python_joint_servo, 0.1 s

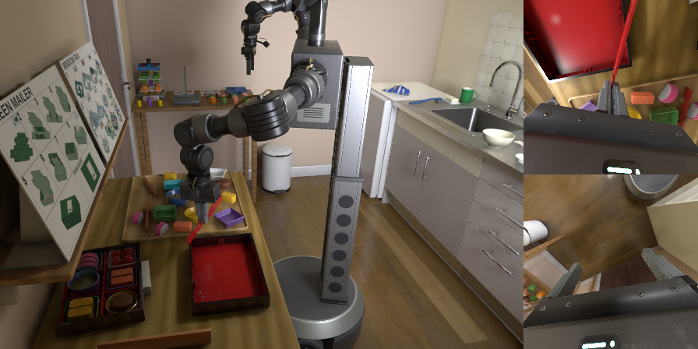R joints -9 126 12 123 -69 30 135, 364 -483 348, 0 0 -100, 0 100 0, 110. L joints 94 79 -113 107 -74 -4 18, 365 548 95, -4 1 -100, 99 -15 -4, 3. Torso joints 824. Base. Camera 79 1567 753, 9 -90 -43, -99 -11 2
right.servo_j([-0.158, 2.204, 0.204, 2.143, -1.206, 0.519, 2.358])
right.gripper.move(0.110)
left.servo_j([1.644, 1.381, -1.965, 1.862, -1.297, -0.067, 0.321])
left.gripper.move(0.003)
torso.move(0.824)
base.move(0.000, 0.000, 0.000)

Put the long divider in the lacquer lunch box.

right.servo_j([-0.156, 2.203, 0.204, 2.144, -1.207, 0.519, 2.359])
left.servo_j([1.640, 1.468, -1.950, 1.877, -1.297, -0.078, 0.427])
left.gripper.move(0.000)
